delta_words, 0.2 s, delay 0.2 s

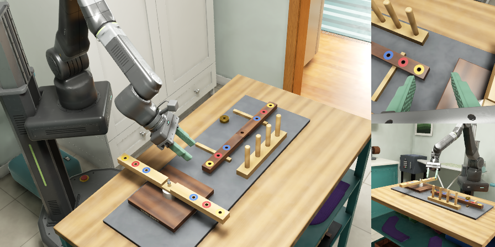R -57 881 969, 65 75 -11, -16 0 -99, 53. Camera 1013, -5 63 78, 100 8 0

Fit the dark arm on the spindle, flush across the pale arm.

R right 63 down 2 away 55 ccw 25 tipright 1
